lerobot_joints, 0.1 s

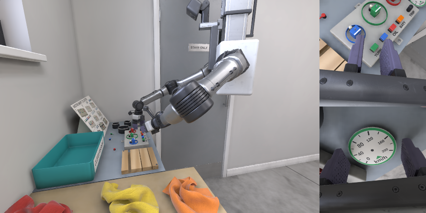R joints 66 7 -94 45 77 -69 -124, 626 -70 879, 0 0 -100, -25 -97 0, 85. L joints 58 59 -101 119 -16 -35 89, 481 205 975, 75 -43 -50, -50 -87 0, 29. Torso joints 473. Base. Camera 219 973 1292, 21 -95 -22, -98 -22 -1
{"right_j1.pos": 65.9, "right_j2.pos": 6.7, "right_j3.pos": -93.5, "right_j4.pos": 45.3, "right_j5.pos": 76.6, "right_j6.pos": -69.2, "right_j7.pos": -123.6, "right_grip.pos": 91, "left_j1.pos": 57.7, "left_j2.pos": 59.3, "left_j3.pos": -100.6, "left_j4.pos": 118.5, "left_j5.pos": -16.1, "left_j6.pos": -35.0, "left_j7.pos": 88.7, "left_grip.pos": 31, "t1.pos": 473.1, "forward.pos": 0.0, "left.pos": 0.0, "turn_left.pos": 0.0}

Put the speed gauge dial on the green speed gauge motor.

{"right_j1.pos": 64.8, "right_j2.pos": 5.6, "right_j3.pos": -93.2, "right_j4.pos": 42.4, "right_j5.pos": 76.4, "right_j6.pos": -67.7, "right_j7.pos": -125.2, "right_grip.pos": 91, "left_j1.pos": 57.7, "left_j2.pos": 59.3, "left_j3.pos": -100.6, "left_j4.pos": 118.5, "left_j5.pos": -16.0, "left_j6.pos": -34.9, "left_j7.pos": 88.7, "left_grip.pos": 31, "t1.pos": 473.2, "forward.pos": 0.0, "left.pos": 0.0, "turn_left.pos": 0.0}
